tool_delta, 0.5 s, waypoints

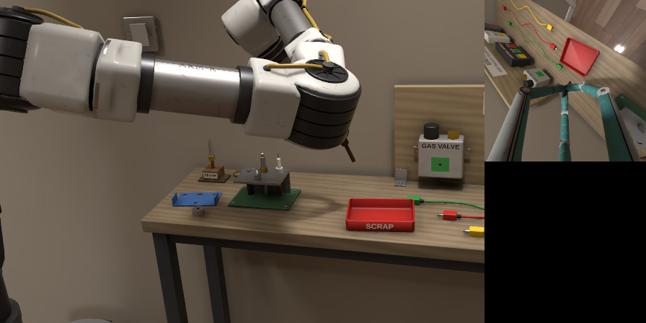R 152 424 1165, 56 82 11, -80 49 35, 5, tips 0 -7 199, 8 4 199, -10 5 199. Base. Camera 597, -4 37 93, 100 10 0

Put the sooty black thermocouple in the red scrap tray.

R544449588505506510495t500505498i494498498m510496496 B500500500
